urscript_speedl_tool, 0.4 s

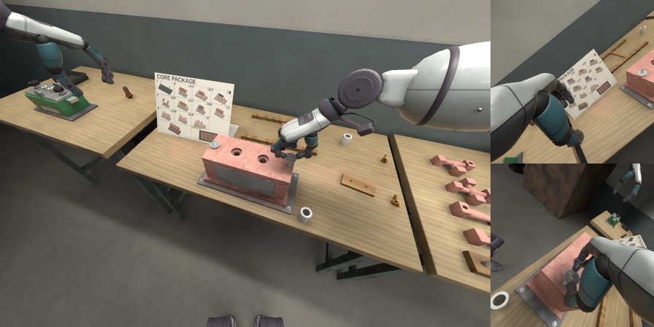R 149 410 359, 1 100 0, -100 1 7, 16, tips 24 32 134, 26 81 135, 8 56 79. L -461 232 497, 1 100 -1, -49 0 -87, 69, tips 21 -13 153, 29 -103 155, 6 -103 155. Base. Head 0 51. Camera 613, 0 78 63, 100 0 0

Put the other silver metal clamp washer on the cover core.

speedl(in_tool([0.000, -0.001, 0.010, 0.00, 0.00, 0.00]), a=5) # right
rq_move(253) # right
set_thumb([0.000, 0.000, 0.000]) # right
set_index([0.000, 0.000, 0.000]) # right
set_middle([0.000, 0.000, 0.000]) # right
speedl(in_tool([0.000, 0.000, 0.000, 0.00, 0.00, 0.00]), a=5) # left
rq_move(107) # left
set_thumb([0.000, 0.000, 0.000]) # left
set_index([0.000, 0.000, 0.000]) # left
set_middle([0.000, 0.000, 0.000]) # left
set_base([0.000, 0.000, 0.000])
set_head([0.00, 0.00])
